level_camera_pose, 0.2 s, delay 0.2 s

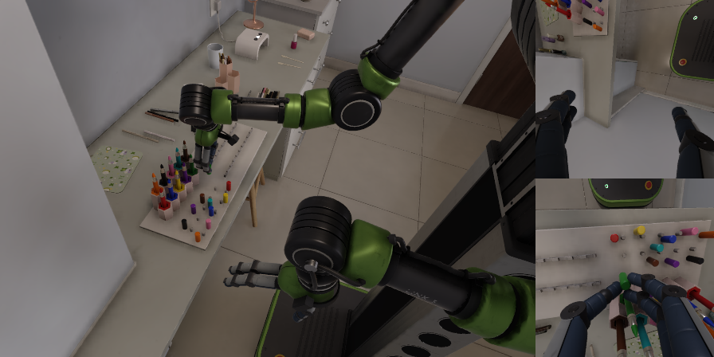R -98 692 650, -4 99 -12, -29 -13 -95, 3, tips 0 -11 145, 12 12 147, -12 4 145. L 60 579 234, -45 88 15, 84 47 -27, 126, tips 0 75 145, 12 -74 147, -12 -74 147. Base. Camera 785, 8 75 66, 99 -11 0
R476673412496599488471487405003t500500500i500500500m500500500 L515645309455588515584547473126t500500500i500500500m500500500 B500500500

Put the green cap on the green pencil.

R465654414499599488490488401000t500504499i500493498
